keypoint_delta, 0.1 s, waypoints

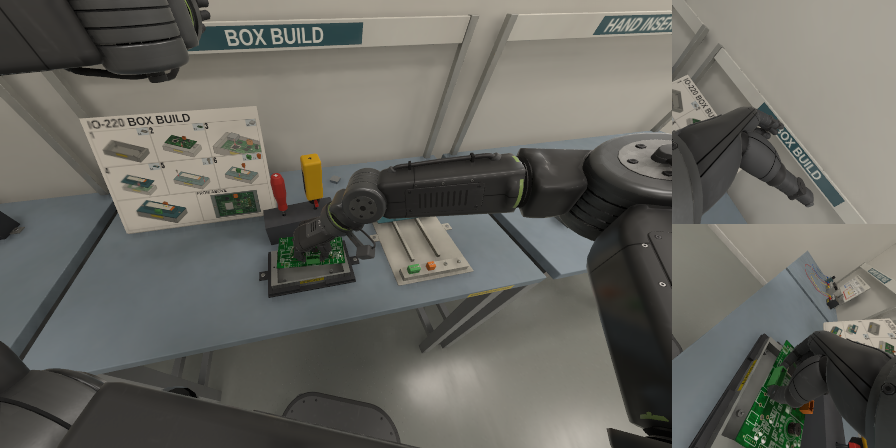R -50 407 271, -1 99 12, -100 0 -9, 13, tips 13 21 104, 13 57 105, 6 38 53, -9 36 47, -18 35 43. L -159 14 445, 52 1 85, 85 -4 -52, 81, tips 13 10 103, 18 -89 104, 3 -89 105, -11 -90 102, -24 -88 86. Base. Camera 497, 0 74 67, 100 0 0

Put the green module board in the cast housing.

R498522497483501501510501500t501517495i502484494m500500500r501499500l501499501 L500500500499500500499500500 B500500500
